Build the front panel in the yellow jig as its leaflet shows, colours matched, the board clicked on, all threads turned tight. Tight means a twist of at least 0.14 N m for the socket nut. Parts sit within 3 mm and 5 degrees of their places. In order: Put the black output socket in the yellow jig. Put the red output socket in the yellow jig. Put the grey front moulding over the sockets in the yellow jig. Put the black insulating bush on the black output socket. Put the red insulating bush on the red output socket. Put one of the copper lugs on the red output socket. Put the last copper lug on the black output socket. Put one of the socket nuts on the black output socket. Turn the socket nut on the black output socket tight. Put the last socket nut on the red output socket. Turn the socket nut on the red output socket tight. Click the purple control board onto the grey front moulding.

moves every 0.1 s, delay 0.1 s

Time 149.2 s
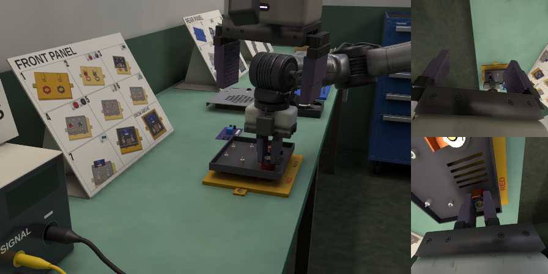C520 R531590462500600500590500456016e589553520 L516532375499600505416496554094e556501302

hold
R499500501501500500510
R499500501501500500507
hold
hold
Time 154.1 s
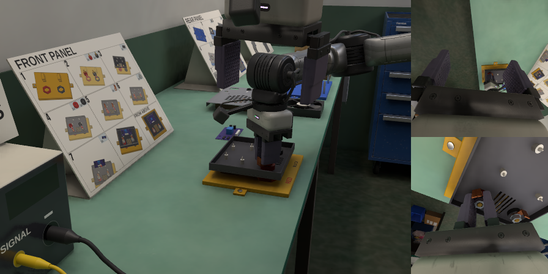C520 R530590461501600500472500596016e586545520 L516532375499600505416496554094e556501302

R498500502500560501500
R498500502500559501500
R499500502500559501500
R499500502501560501500
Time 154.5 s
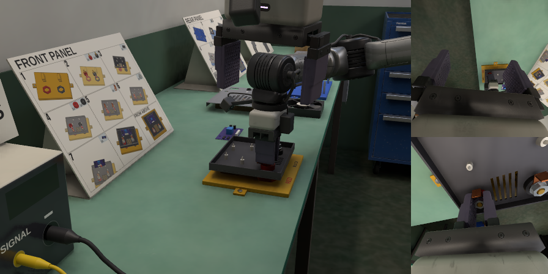C520 R530590462500600499552500585016e587548520 L516532375499600505416496554094e556501302

R500500502501560500500e502505500
R500500502500559500500
R501500502500559501500
R501500501500560501500
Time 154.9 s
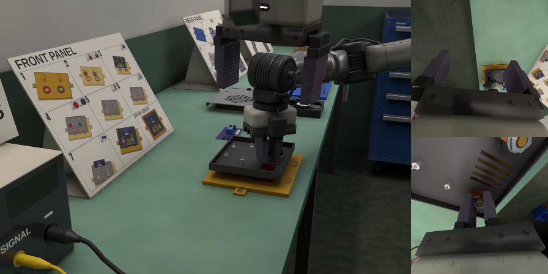C520 R531590462500600500598500518016e588550520 L516531375499600505416496554094e556501302

R501500501501556500500
R500500501500536500500
R500500501500515500500
hold
